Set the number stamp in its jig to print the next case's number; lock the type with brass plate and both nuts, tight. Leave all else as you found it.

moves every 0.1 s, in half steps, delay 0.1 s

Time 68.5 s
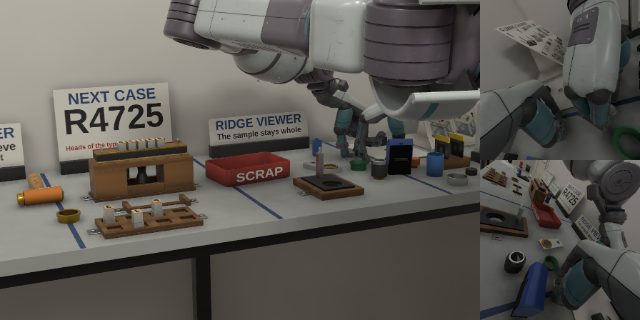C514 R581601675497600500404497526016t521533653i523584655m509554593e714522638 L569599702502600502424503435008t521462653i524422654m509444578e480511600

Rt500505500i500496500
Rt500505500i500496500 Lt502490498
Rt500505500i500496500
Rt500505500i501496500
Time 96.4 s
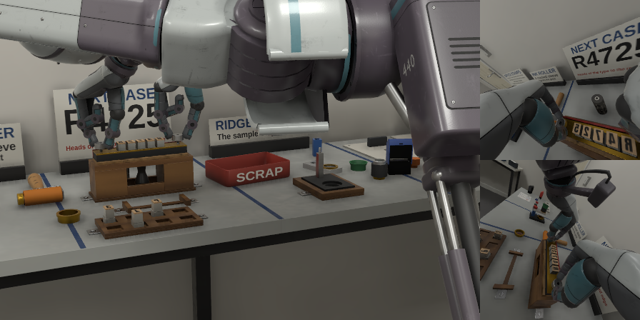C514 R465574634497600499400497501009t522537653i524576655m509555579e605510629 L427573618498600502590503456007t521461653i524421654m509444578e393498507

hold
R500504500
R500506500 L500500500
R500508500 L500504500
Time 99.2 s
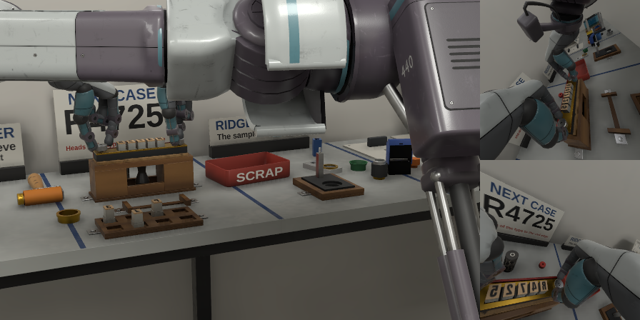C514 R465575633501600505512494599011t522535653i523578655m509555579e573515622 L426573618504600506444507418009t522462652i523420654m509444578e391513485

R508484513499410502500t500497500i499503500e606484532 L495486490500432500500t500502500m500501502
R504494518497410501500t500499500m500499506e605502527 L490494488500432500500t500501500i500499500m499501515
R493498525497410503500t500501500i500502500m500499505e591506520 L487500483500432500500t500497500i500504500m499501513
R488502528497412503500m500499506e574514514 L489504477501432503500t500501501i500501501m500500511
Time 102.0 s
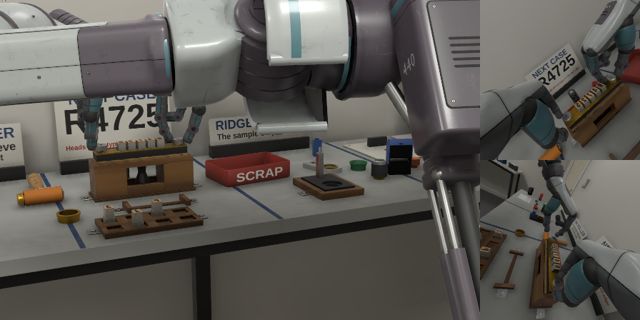C514 R465576633494600499400494501009t521538653i524579655m509554589e608521629 L423571613499600508518508402011t522465653i524420655m508446593e392522472

Rm500500496
Rm500500496
Rt501506498m500500496
Ri501495498m500500496
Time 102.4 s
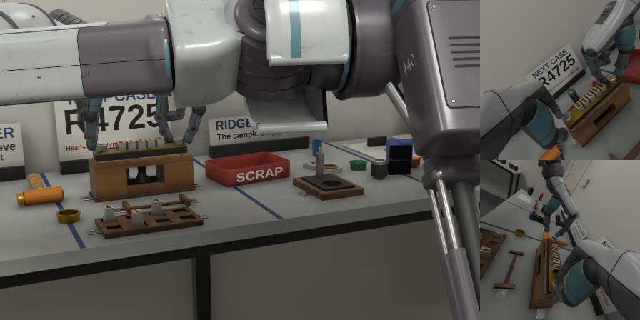C514 R465576633494600499400494501009t521537653i523578655m509554585e608521629 L423571613499600508518508402011t522465653i524420655m508446593e392522472

Rt500507498i501494498m500500496
Rm500501497
Rm500501498
Rm500501498
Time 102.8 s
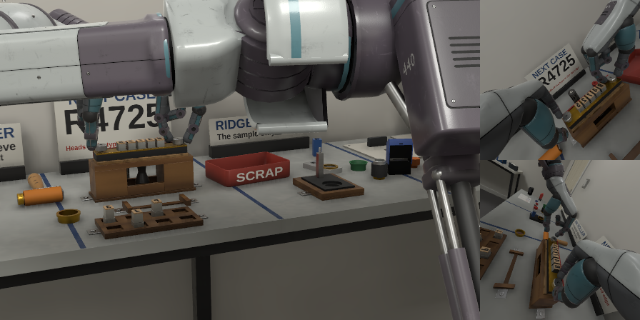C514 R465576633494600499400494501009t521538653i523578654m509555580e608521629 L423571613499600508518508402011t522465653i524420655m508446593e392522472

hold
R498498499t501508498i501493498
R500492500
R500484500
R500482500
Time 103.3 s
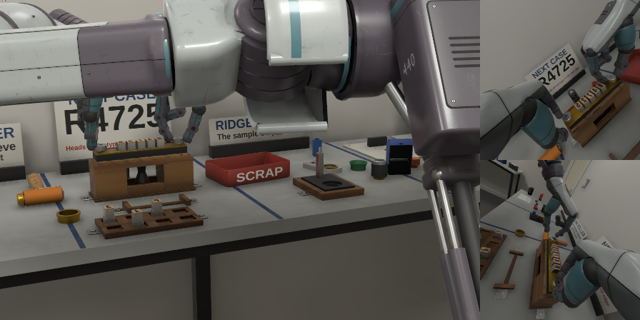C514 R465575633494600499400494501009t521538653i523578654m509556579e608520629 L423571613499600508518508402011t522465653i524420655m508446593e392522472

R500482500t501508498
R500484500t501509498i501492498
R500486500
R500492500
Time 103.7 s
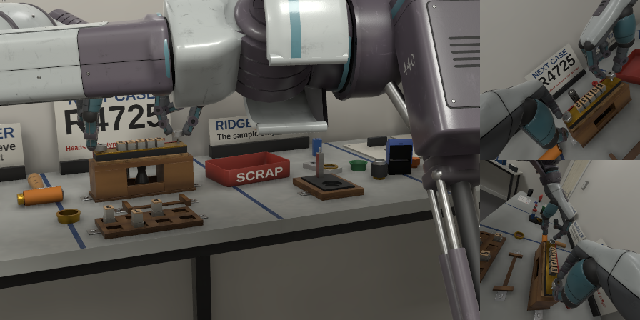C514 R465572633494600499400494501009t521538653i523578654m509556579e608518629 L423571613499600508518508402011t522465653i524420655m508446593e392522472

hold
Ri501491498
hold
R501496498500502500500
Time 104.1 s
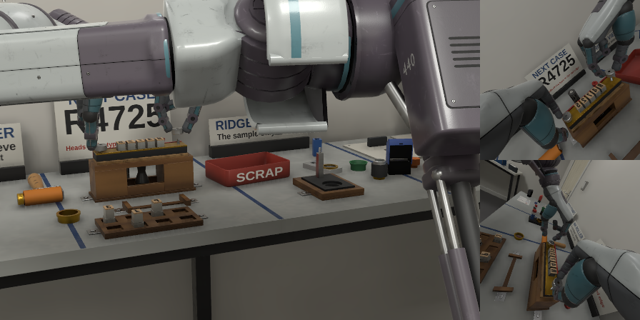C514 R465571633494600499400494501008t521538653i523578654m509556579e608518629 L423571613499600508518508402011t522465653i524420655m508446593e392522472

R506484496498508499500
R512476491496518501500
R521484484489534500500t502510498i502490498e529470502
R530498477485548501500t502511497i502489497
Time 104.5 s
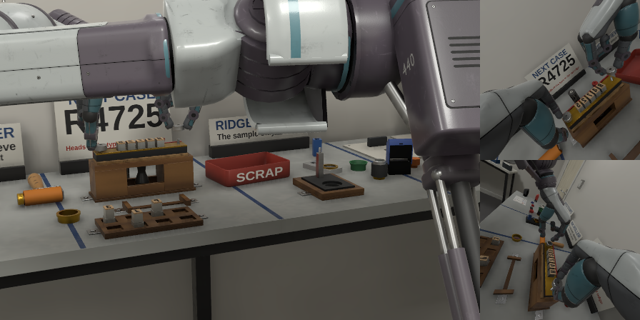C514 R467568632494600497401494511008t521538653i523578655m509555579e611514629 L423571613499600508518508402011t522465653i524420655m508446593e392522472

R537504473484556503500
R541506470483562505500t501511497i501488496
R541506468483564507500
R542508466483564507500
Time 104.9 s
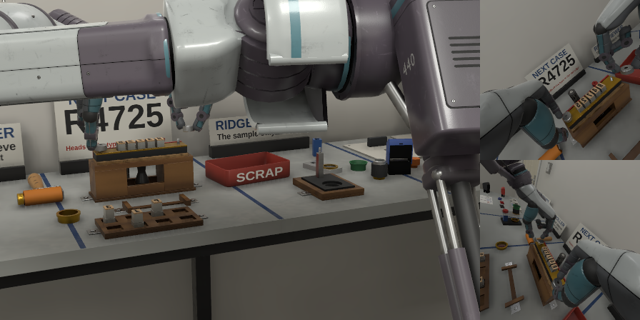C514 R474568625487599489415495552008t521539653i523578655m509555579e620513629 L423571613499600508518508402011t522465653i524420655m508446593e392522472

R542506466484564509500e523518500
R542508466485566512500t500505499i500497500e517522500
R543510464487566512500t499490503i498511504m500500503
R543508464489564513500t499493503i499507503m500499514
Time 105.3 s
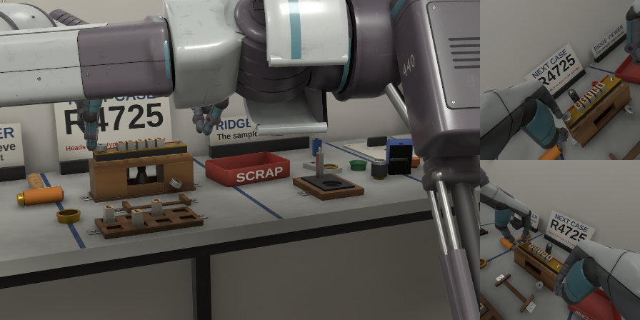C514 R483569618472595487450497586000t522549650i525568652m509555579e625519629 L423571613499600508518508402011t522465653i524420655m508446593e392522472

R543508464491564514500t499497502i499502502e484532498
R541510464493564514500t500503501e473534499
R527508473497542509500t500505500i500496500e474526497
R508506490499516502500t500505500i501495500e484510498
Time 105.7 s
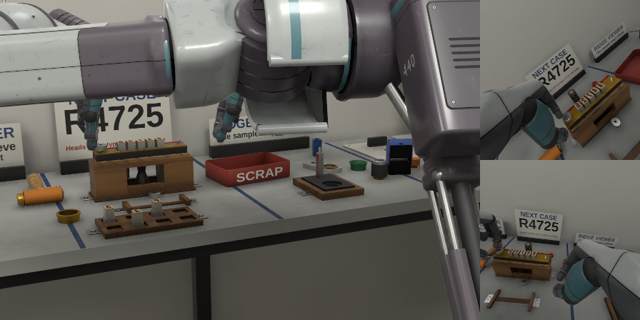C514 R491570610457590498494499600000t521544653i524572655m509554592e622526629 L423571613499600508518508402011t522465653i524420655m508446593e392522472

Rt500505500i501495500
Rt500504500i501495500
R500500500t500501500i500497500
R500500500500500500500t500504498i500495498m500500499
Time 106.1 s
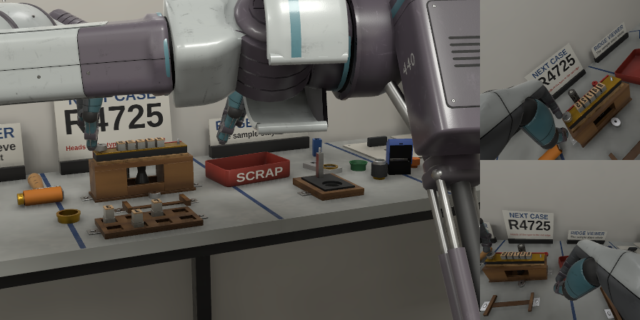C514 R491571610457590499497499600000t521549653i525568655m509554592e621526629 L423571613499600508518508402011t522465653i524420655m508446593e392522472

R498500499501496498500t500502499i500498499
R494502500499490496500t500493500i499507500m499500500
R487502500501480492500t500484500i498516500m500500501
R484502498503472486500t500483500i498517500
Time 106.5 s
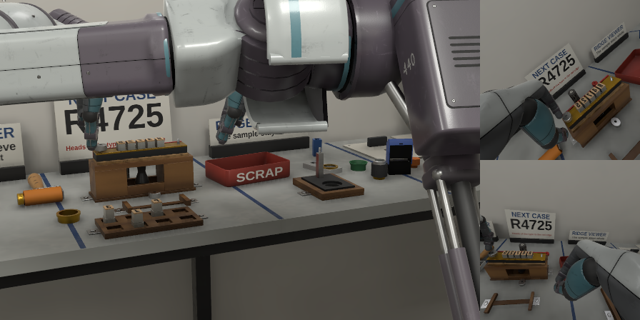C514 R490571610459591497491499600000t521547653i524569655m508554592e621525629 L423571613499600508518508402011t522465653i524420655m508446593e392522472

R477504498506462483500e495464502
R472504496507452479500e489458502
R468506495510446478500e485460501
R464506493513442477500e478460501
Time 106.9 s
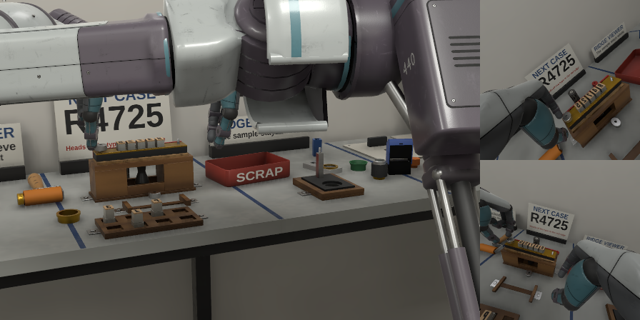C514 R486572609475596491461498592017t521532653i523584655m509555593e618517629 L423571613499600508518508402011t522465653i524420655m508446593e392521472

R464506493516440478500e470460500
R465510492519440481500e468466499
R465508490521440484500e467468497
R467506490522440487500e468468495
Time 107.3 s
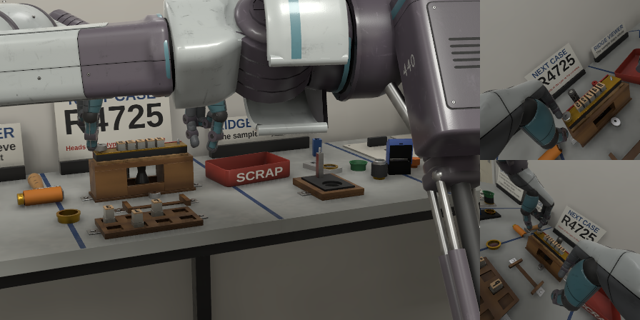C514 R480574608492600495429498570018t521532653i523584655m509555593e613511629 L423571613499600508518508402011t522465653i523420655m508446593e392522472

R468508488523440489500e468472495
R470512489527440491500e474472495
R468510488527440495500e476476496 Le500494500
R472508490526442499500e482480496
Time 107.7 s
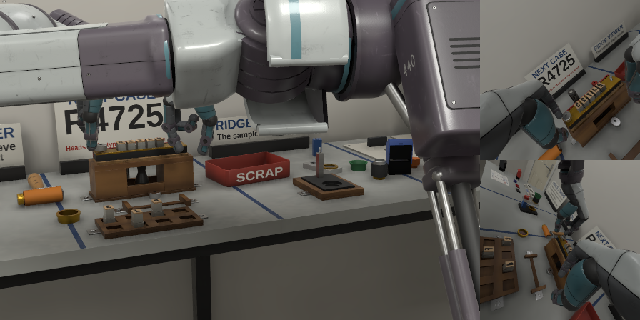C514 R472576607501599515404497526018t521532653i523584655m509555593e605502628 L423570613499600508518508402011t522465653i523419655m508446593e392520472

R475516487525442501500e488490498
R474506491526442503500e491482497
R476518496524448504500e490498498
R473528503519458507500e490506498 Le500502500
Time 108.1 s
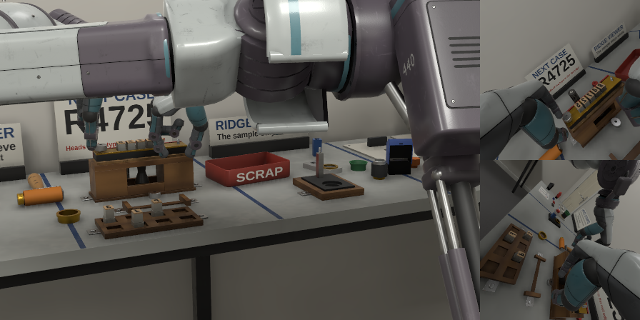C514 R466578605491594533402496482018t521532653i523584655m509555593e602499627 L423570613499600508518508402011t522465653i523419655m508446593e392522472

R473544511511472504500
R471546521507484505500
R477556522
R480546520
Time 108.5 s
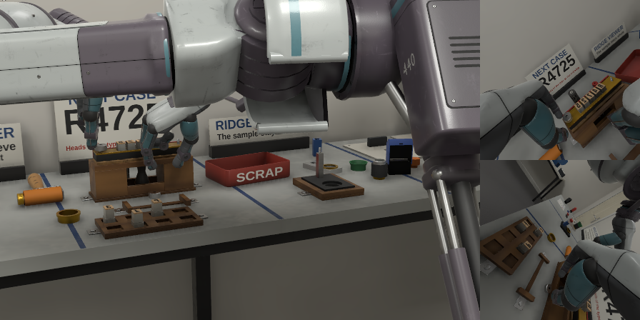C514 R459588608481591538407496464018t521532653i523584655m509555593e598505628 L423571613499600508518508402011t522465653i523419655m508446593e392522472

R486532514
R494514504500500500500
R500500500
hold
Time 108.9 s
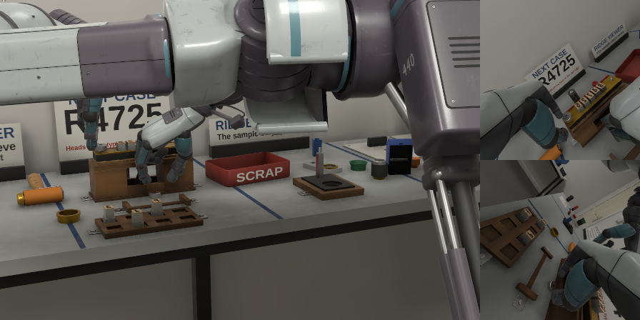C514 R457593611481591538407496464018t521532653i523584655m509555593e596508628 L423571613499600508518508402011t522465653i523419655m508446593e392521472

hold
R494508504
R485522512
R483528513e480516497
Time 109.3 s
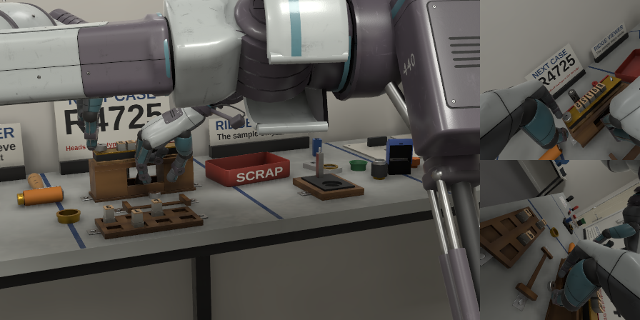C514 R456594611481591538407496464018t521532653i523584655m509555593e595510627 L423571613499600508518508402011t522465653i523419655m508446593e392521472

R486526510e488512498
R492522505e490516498
R497522503e498516499
R501520503t500503500i500496500
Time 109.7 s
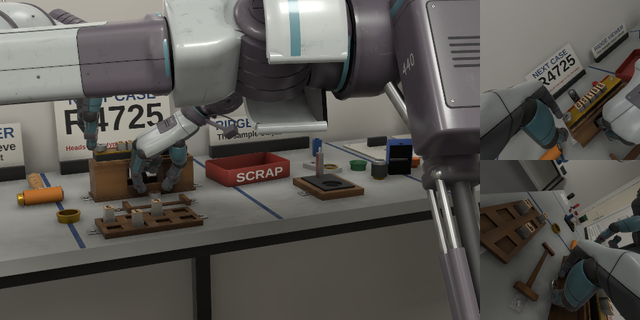C514 R454600613481591538407496464018t521532653i523584655m509555593e593513627 L423571613499600508518508402011t522465653i523419655m508446593e392521472

Rt500504500i500495500
R500506500t500504500
Rt501504500i500495500
Ri501495500
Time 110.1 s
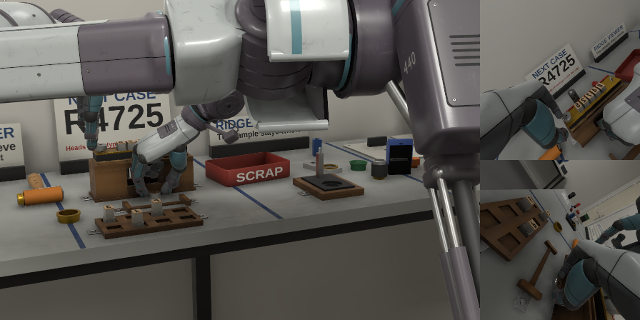C514 R454601614481591538407496464013t520534653i523580655m509555593e592513627 L423571613499600508518508402011t522465653i523419655m508446593e392521472

Rt502504500i501495500
Rt502501500
Rt502505499i501494498m500500499
Rt503511497i502489496m500499496
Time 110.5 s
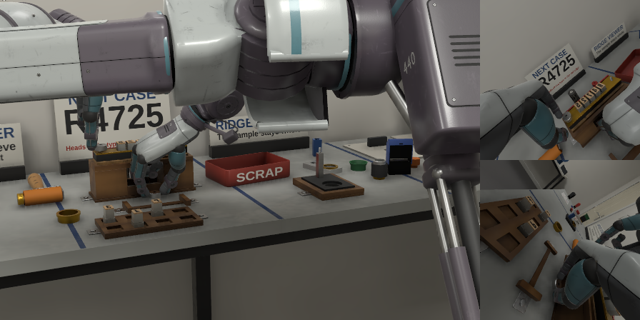C514 R454601614481590538407496464011t520535653i524577655m509555593e592513627 L423571613499600508518508402011t522465653i523419655m508446593e392521472

Rt503515496i502485495
Rt503515496i502487496m500500496
Rm500500496
Rm500500496
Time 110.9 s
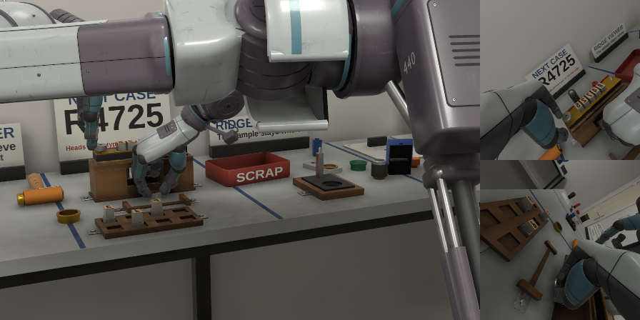C514 R454601614481590538407496464008t519536653i524575654m509554588e592513627 L423571613499600508518508402011t522465653i523419655m508446593e392521472

R501498498m500500496
R505486493
R506474489t503512497i501489497m500500496
R504470489t502507499i501494499m500500496
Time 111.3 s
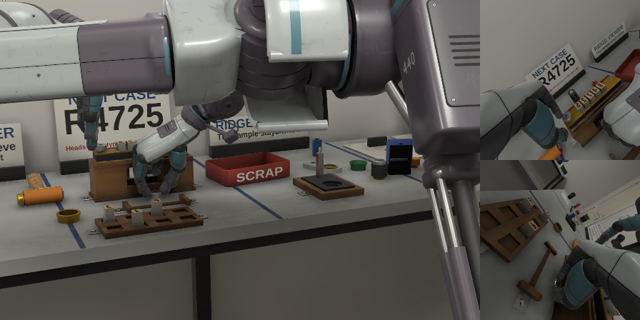C514 R454599613481591538407496464008t520536653i524575654m509554584e593512627 L423571613499600508518508402011t522465653i523419655m508446593e392521472

R503478491t502506499i501495499
R501490496m500501497
hold
Rm500501499
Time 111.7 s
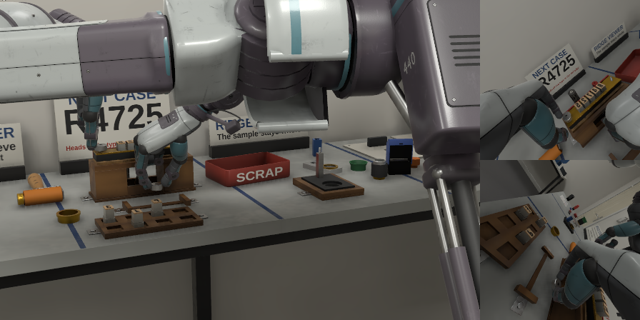C514 R455595611481591538407496464009t521536653i524576655m509555580e594510627 L423571613499600508518508402011t522465653i523419655m508446593e392521472

hold
R504484499
R509462499e513464500
R516438502t500507498e517446500 Le500504500
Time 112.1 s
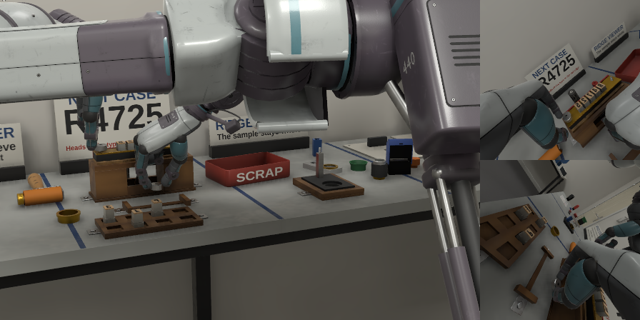C514 R455594611481591538407496464010t521536653i524576655m509555579e594509627 L423571613499600508518508402011t522465653i523419655m508446593e392521472

R522418504e526436499
R525408502498502499500e531430496 Le500504500
R524398504500504500500i501494498e532424493
R521418518501518498500t501508498i501492497e520444492
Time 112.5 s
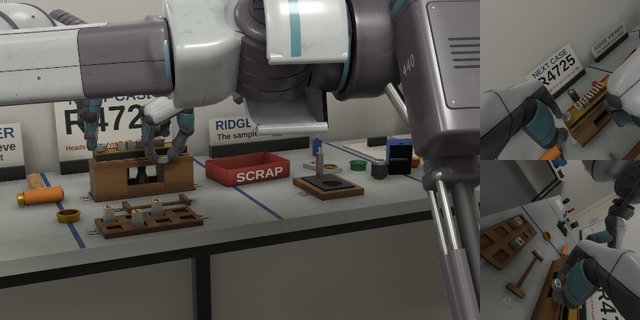C514 R460575612481590538406495465009t520536653i524576655m509555579e602492626 L423571613499600508518508402011t522465653i523419655m508446593e392521472

R513448534501540496500t501507499i500493498e502470494
R505478546501556496500e483484494
R498494552501562496500t501509498i501493498e463488491
R496500552502564494500t501510497i501491497
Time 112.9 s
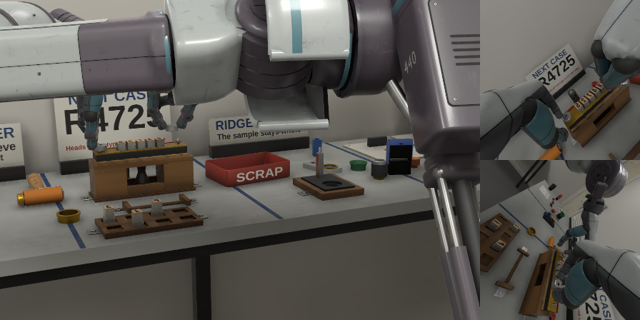C514 R464566620496591542400498495009t520536653i524576655m509555579e599488625 L423571613499600508518508402011t522465653i523419655m508446593e392522472

R496498552504562495500t502512497i502489497
R499504544503552497500t502513497i502488497
R499506538503544497500t502514496i502487496
R499516527503530497500e463502491
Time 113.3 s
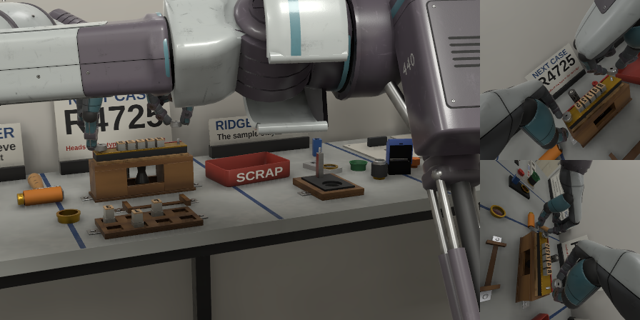C514 R464566630516590540407500536009t520537653i524575655m509555579e589488623 L423571613499600508518508402011t522465653i523419655m508446593e392521472

R498530512501516498500t502515496i502485495e474508495
R499528504t501506499
R499514502i501496499
R499502502502500501500t499492503i498508504m500499514
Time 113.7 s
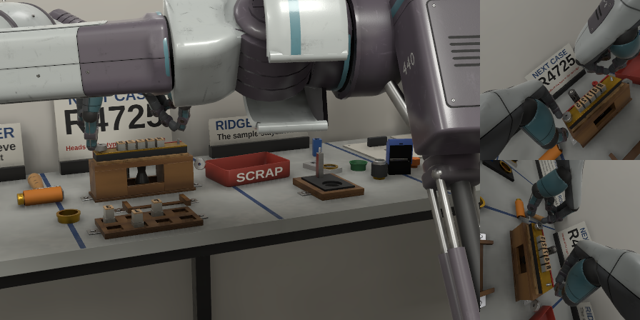C514 R464571633521590538411501546000t522548650i526564651m509555579e586489623 L423571613499600508518508402011t522465653i523419655m508446593e392521472

Rt500496503i499506504
Rt500498503i499504503
Rt500503501i500497501
Rt500505500i501494500
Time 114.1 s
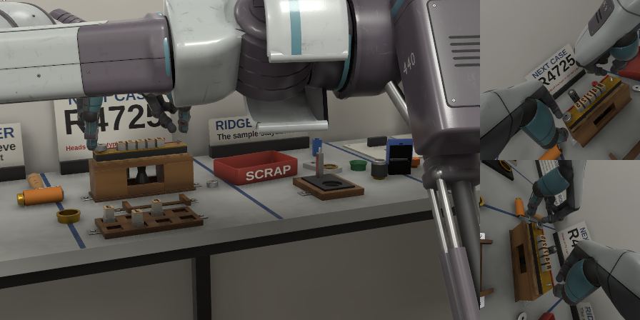C514 R464571633521590539411501546000t522543653i524571655m509554592e586489623 L423571613499600508518508402011t522465653i523419655m508446593e392521472

Rt500506500
R504500499499502502500t500499500i500503499
R515500501497508503500t500494500i499509500
R526498503491516507500t500490500i498515501
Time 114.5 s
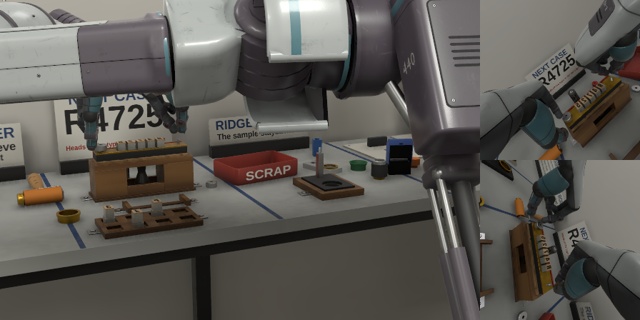C514 R465571633521590538412500548000t522547653i525567655m509554593e587490623 L423571613499600508518508402011t522465653i523419655m508446593e392521472

R541498504487524512500t500489500i498512500
R554500504484530515500t500488500i499510499e554514515
R561500503483534517500t500492500i499506499e560516515
R558504504482536519500e565518515
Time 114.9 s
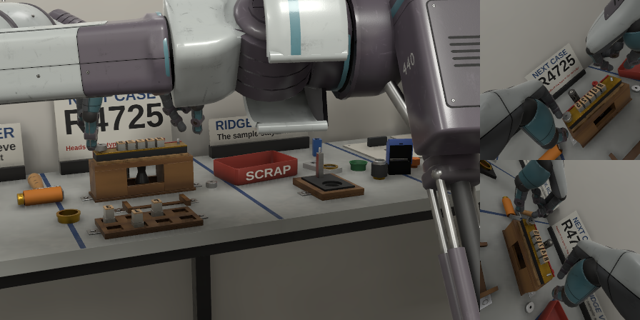C514 R474571633517595525423497564014t521534653i523582655m509554593e598493626 L423571613499600508518508402011t522465653i523419655m508446593e392522472

R545524504484534520500
R530546500486532516500
R513558498487526512500
R503562499490522511500e504550506
